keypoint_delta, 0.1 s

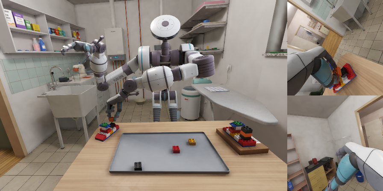R -403 -13 862, 10 54 -84, -85 -39 -36, 119, tips 21 -14 152, 30 130 154, 6 130 155. L -227 390 805, -20 91 -35, 90 3 -45, 13, tips 20 -35 153, 27 -79 155, 9 -56 78. Camera 482, -1 29 96, 100 5 0

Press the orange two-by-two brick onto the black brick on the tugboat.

R501500500499500500499500500t500500500 L496506502487500506510500495t504479494i499521493m500500500
